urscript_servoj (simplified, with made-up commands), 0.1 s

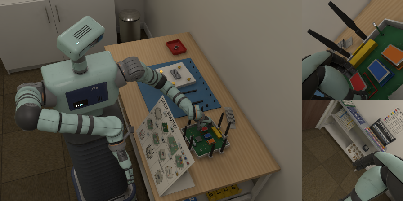R joints 124 32 -101 99 -120 77 -105, 477 41 348, 0 0 -100, 100 0 0, 81, tips 13 -10 103, 18 89 104, 3 90 105. L joints -19 38 20 107 41 -108 113, 236 597 44, -1 -1 -100, 0 -100 1, 35, tips 13 -14 105, 18 -62 105, 3 -62 105. Torso joints 322. Base. Camera 1029 -122 1405, -61 28 -74, 40 92 2
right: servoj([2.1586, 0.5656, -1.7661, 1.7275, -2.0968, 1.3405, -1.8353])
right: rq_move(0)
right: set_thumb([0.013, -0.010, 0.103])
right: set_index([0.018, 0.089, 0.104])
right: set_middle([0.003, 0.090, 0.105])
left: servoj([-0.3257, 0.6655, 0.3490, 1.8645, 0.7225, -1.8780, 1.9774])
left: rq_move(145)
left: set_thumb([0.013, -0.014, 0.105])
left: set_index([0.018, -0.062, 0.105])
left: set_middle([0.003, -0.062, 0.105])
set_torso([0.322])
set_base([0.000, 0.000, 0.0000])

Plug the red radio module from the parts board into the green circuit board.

left: servoj([-0.3241, 0.6651, 0.3299, 1.8360, 0.7003, -1.8352, 1.9641])
left: rq_move(192)
left: set_thumb([0.014, -0.032, 0.101])
left: set_index([0.017, -0.051, 0.103])
left: set_middle([0.003, -0.055, 0.103])
